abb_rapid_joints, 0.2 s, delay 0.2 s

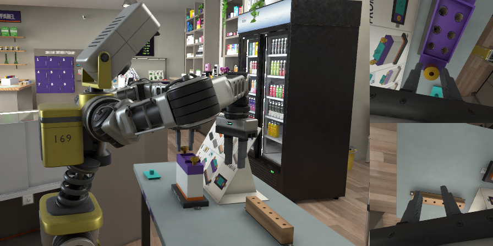R joints 139 70 -124 120 -70 93 32, 348 -301 222, 0 0 -100, -24 97 0, 37. L joints 99 37 -90 114 99 -92 164, 379 107 170, 0 0 -100, -100 6 0, 37. Torso joints 424. Base. Camera -147 -1109 479, 39 91 -16, 92 -40 1
T_ROB_R: MoveAbsJ [138.8,69.6,-124.4,120.2,-70.4,93.0,32.3], vmax, fine, tool0;
T_ROB_R: g_MoveTo 36.8;
T_ROB_L: MoveAbsJ [98.6,36.6,-89.9,114.0,98.5,-92.2,164.0], vmax, fine, tool0;
T_ROB_L: g_MoveTo 36.8;
Set_torso [424.2];
Set_base [0.0,0.0,0.0];

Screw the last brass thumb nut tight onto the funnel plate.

T_ROB_L: MoveAbsJ [96.6,36.6,-87.6,114.1,97.5,-93.8,131.0], vmax, fine, tool0;
T_ROB_L: g_MoveTo 18.8;
